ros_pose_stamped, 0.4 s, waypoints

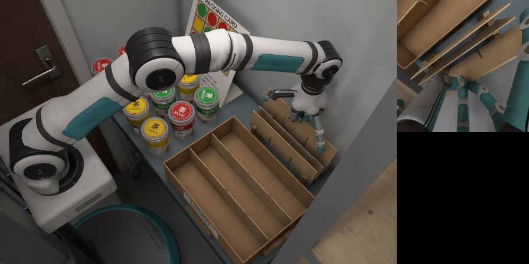R 701 -244 247, 0 0 -100, 100 0 0, 5, tips 0 -3 143, 110 -36 130, 8 12 145, -8 12 145, -111 -36 129. Base. Camera 121 -552 1155, 30 43 -85, 80 -60 -2
pose: {position: {x: 0.7009, y: -0.2441, z: 0.2467}, orientation: {x: 0.707, y: 0.707, z: 0.000, w: 0.002}}
gripper: {position: 0.0051}
thumb: {thumb_x: 0.0000, thumb_y: -0.0025, thumb_z: 0.1431}
index: {index_x: 0.1099, index_y: -0.0360, index_z: 0.1304}
middle: {middle_x: 0.0080, middle_y: 0.0121, middle_z: 0.1445}
ring: {ring_x: -0.0081, ring_y: 0.0121, ring_z: 0.1449}
little: {little_x: -0.1113, little_y: -0.0364, little_z: 0.1294}
base: {forward: 0.0000, left: 0.0000, turn_left: 0.000}

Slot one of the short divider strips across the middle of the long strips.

pose: {position: {x: 0.6797, y: -0.2443, z: 0.3023}, orientation: {x: 0.675, y: 0.738, z: 0.004, w: 0.002}}
gripper: {position: 0.0000}
thumb: {thumb_x: 0.0000, thumb_y: 0.0046, thumb_z: 0.1384}
index: {index_x: 0.1114, index_y: -0.0366, index_z: 0.1289}
middle: {middle_x: 0.0062, middle_y: 0.0073, middle_z: 0.1418}
ring: {ring_x: -0.0058, ring_y: 0.0077, ring_z: 0.1429}
little: {little_x: -0.1116, little_y: -0.0366, little_z: 0.1290}
base: {forward: -0.0002, left: 0.0001, turn_left: 0.000}
